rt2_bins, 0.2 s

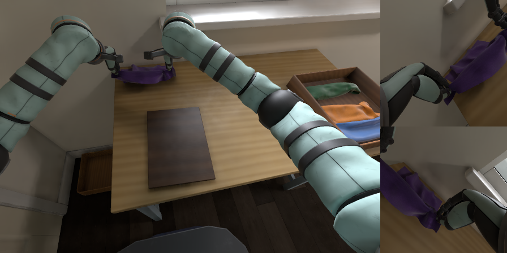R 695 -51 106, 5 4 -100, 100 0 5, 0, tips 13 37 102, 17 47 104, 3 48 104. L 696 126 106, 5 -4 -100, -99 8 -5, 0, tips 13 -36 102, 17 -47 104, 3 -47 104. Base. Camera 200 -15 492, 53 -14 -84, -18 -98 5

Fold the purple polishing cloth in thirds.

0 128 127 130 127 128 129 255 128 128 128 128 128 128 128 128 128 128 128 130 127 127 130 255 128 128 128 128 128 128 128 128 128 128 128 128
